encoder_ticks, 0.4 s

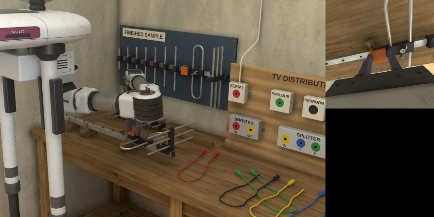R joints 79 93 -84 139 -84 92 -122, 552 -50 92, 1 0 -100, 4 -100 0, 42. Torso joints 649. Base. Camera -581 -1287 665, 70 66 -27, 69 -72 3
2948,3101,1092,3634,1090,3090,660,42,649,0,0,2048

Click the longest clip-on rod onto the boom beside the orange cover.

2943,3106,1104,3630,1103,3094,662,49,649,0,0,2048
